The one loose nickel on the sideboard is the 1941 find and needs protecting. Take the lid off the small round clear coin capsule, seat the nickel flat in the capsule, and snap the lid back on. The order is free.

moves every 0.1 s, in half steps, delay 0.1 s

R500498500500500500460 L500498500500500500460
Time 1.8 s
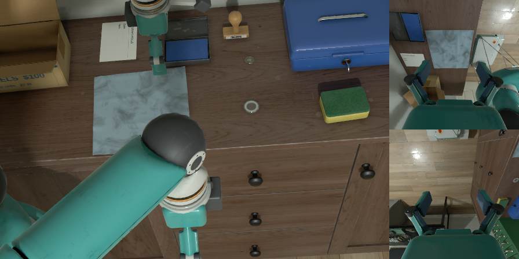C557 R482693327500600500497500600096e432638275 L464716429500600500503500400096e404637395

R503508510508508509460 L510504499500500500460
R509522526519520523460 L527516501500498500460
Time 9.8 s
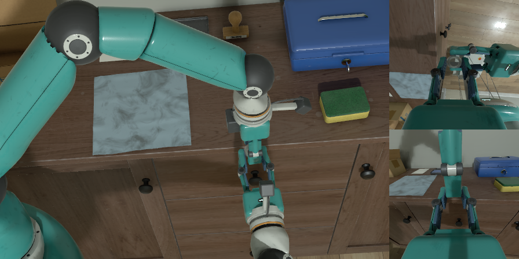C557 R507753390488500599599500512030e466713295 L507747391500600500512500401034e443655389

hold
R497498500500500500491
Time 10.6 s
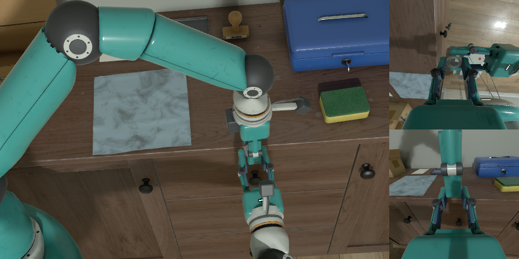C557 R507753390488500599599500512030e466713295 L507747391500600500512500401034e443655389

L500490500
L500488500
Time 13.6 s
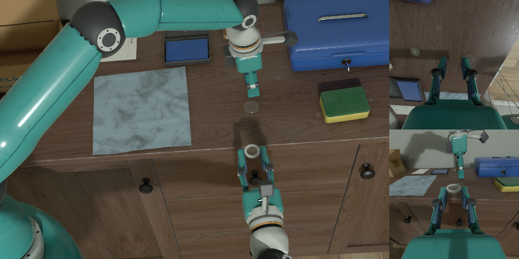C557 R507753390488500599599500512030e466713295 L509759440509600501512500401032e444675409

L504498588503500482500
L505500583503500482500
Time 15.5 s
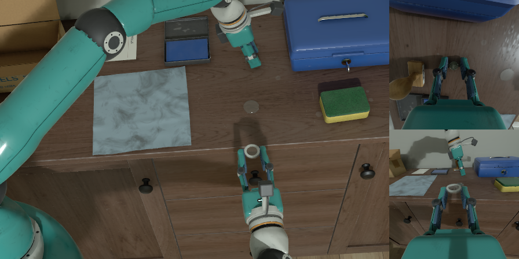C557 R507753390488500599599500512030e466713295 L511765465529595504512500401028e441688418

hold
hold
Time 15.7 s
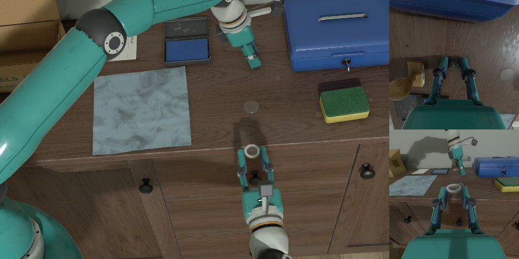C557 R507753390488500599599500512030e466713295 L511765465529596503512500401028e441689418

L499506498500500500500
hold
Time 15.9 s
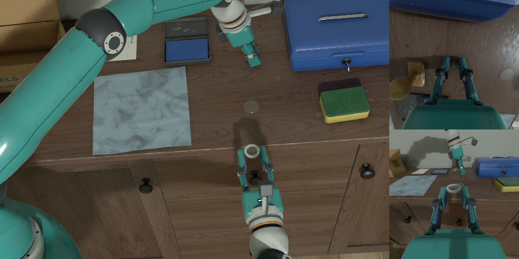C557 R507753390488500599599500512030e466713295 L511765465529596504512500401020e441689418

hold
L500506500498500501497
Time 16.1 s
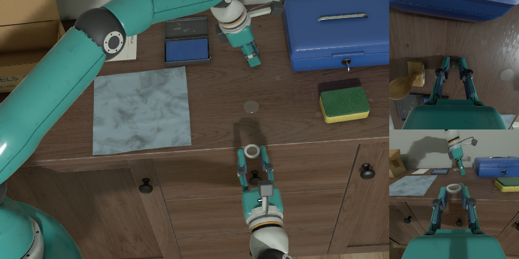C557 R507753390488500599599500512030e466713295 L511765465530595504512500401020e441688418

hold
hold
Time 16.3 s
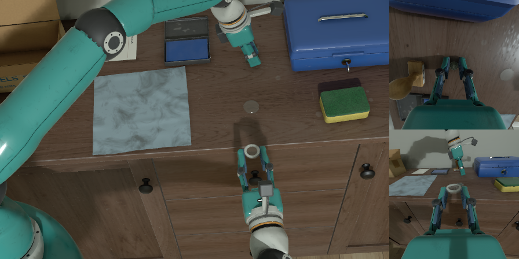C557 R507753390488500599599500512030e466713295 L511765465529596503512500401020e441689418

hold
hold
L498484494
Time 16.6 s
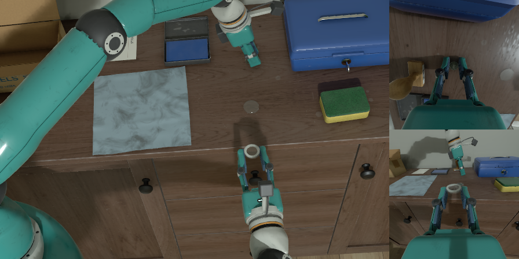C557 R507753390488500599599500512030e466713295 L511765465529596503512500401020e441689418

L499464483
L499446456
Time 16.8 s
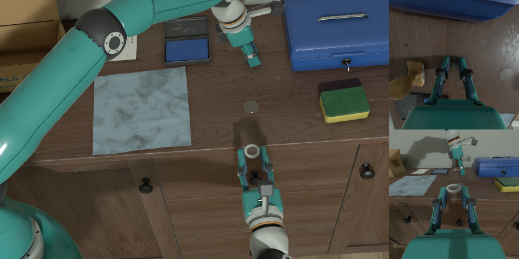C557 R507753390488500599599500512030e466713295 L510764464529596503512500401020e441688418

L497442426
L496448409
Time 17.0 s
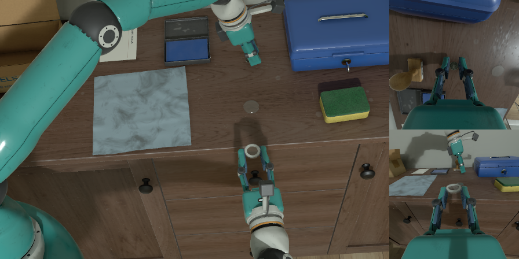C557 R507753390488500599599500512030e466713295 L511759460529596503512500401020e440680416

L495458402
L497462400
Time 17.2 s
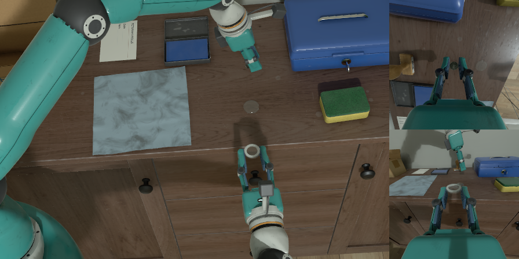C557 R507753390488500599599500512030e466713295 L510753450529596504512500401020e437670412

L497462400
L495462399
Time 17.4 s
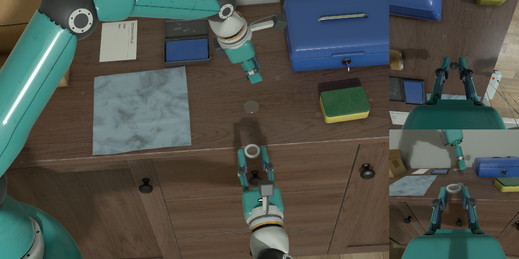C557 R507753390488500599599500512030e466713295 L510749439529596504512500401020e435662408

L495462399
L497466398
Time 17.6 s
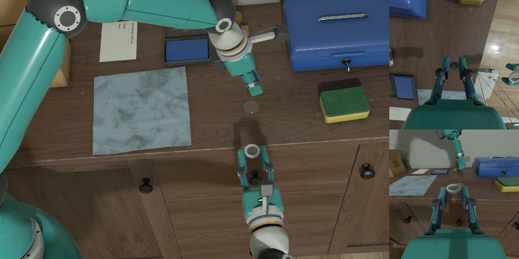C557 R507753390488500599599500512030e466713295 L509745428529596504512500401020e433656403

L497472398
L496482396
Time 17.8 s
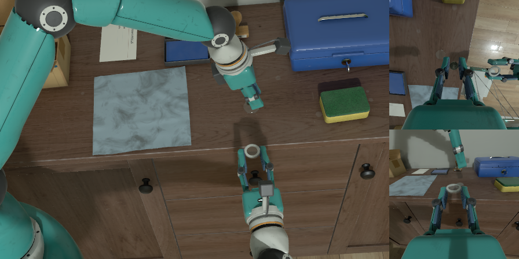C557 R507753390488500599599500512030e466713295 L509742416529596504512500401020e431651398

L497492400
L497506419
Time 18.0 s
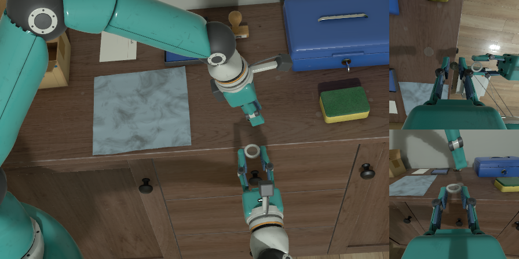C557 R507753390488500599599500512030e466713295 L509740404529596504512500401020e430647394

L498518442
L498518470
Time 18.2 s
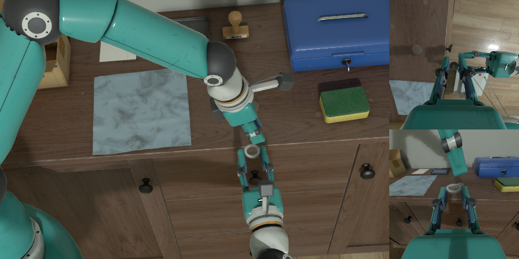C557 R507753390488500599599500512030e466713295 L508740395529596504512500401020e431646391

L499512490
hold
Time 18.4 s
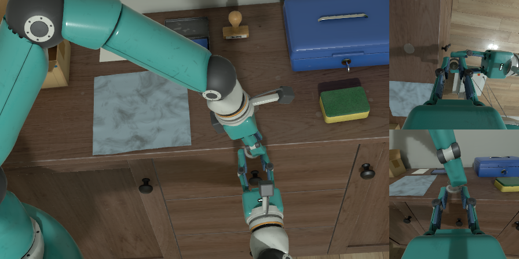C557 R507753390488500599599500512030e466713295 L508743391529596504512500401020e432646390

hold
hold
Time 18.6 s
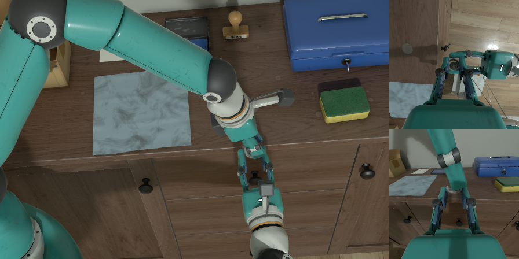C557 R507753390488500599599500512030e466713295 L508744391529596503512500401020e432646390

L498500504
L498504504
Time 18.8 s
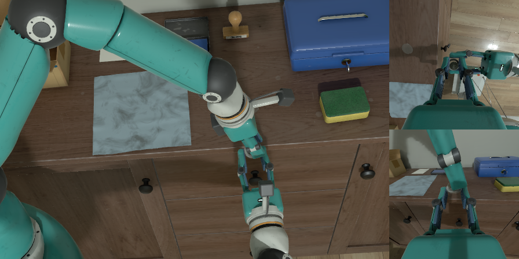C557 R507753390488500599599500512030e466713295 L508744391529596503512500401020e432646390

hold
hold
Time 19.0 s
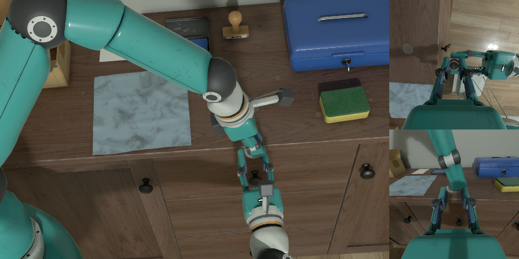C557 R507753390488500599599500512030e466713295 L508744392529596503512500401020e432647391

hold
L499500498
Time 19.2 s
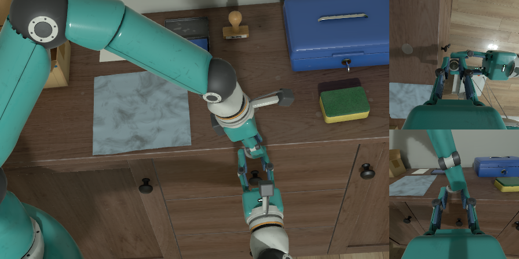C557 R507753390488500599599500512030e466713295 L508744391529596503512500401020e433647391

L499502498
hold
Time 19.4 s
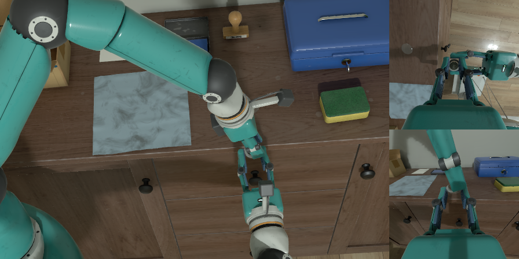C557 R507753390488500599599500512030e466713295 L508745391529596503512500401020e433647391

L499498498500500500507
hold
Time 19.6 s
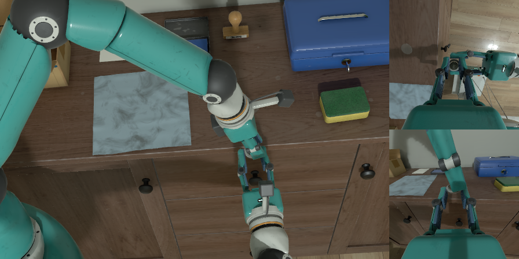C557 R507753390488500599599500512030e466713295 L508745391529596503512500401020e433647391

hold
L498498501
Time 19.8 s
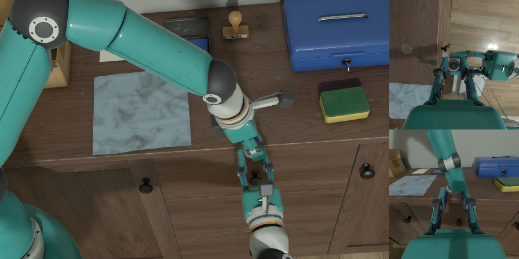C557 R507753390488500599599500512030e466713295 L508745391529596503512500401027e433647390

hold
hold
hold
